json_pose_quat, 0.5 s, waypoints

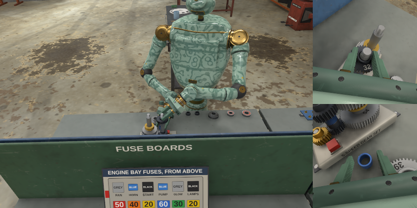R 431 -119 21, 82 -3 -57, -6 -100 -3, 52. L 539 -61 207, 56 -60 -57, -72 -69 2, 32. Base. Camera 1419 330 1018, -72 -35 -60, -40 92 -5
{"right": {"position": [0.431, -0.119, 0.021], "rotation": [0.000, -0.887, 0.031, -0.461], "gripper": 0.052}, "left": {"position": [0.539, -0.061, 0.207], "rotation": [0.189, 0.816, -0.344, 0.425], "gripper": 0.032}, "base": [0.000, 0.000, 0.000]}

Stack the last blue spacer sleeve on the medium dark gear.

{"right": {"position": [0.431, -0.119, 0.022]}, "left": {"position": [0.540, -0.059, 0.131], "rotation": [0.188, 0.817, -0.341, 0.426], "gripper": 0.022}}
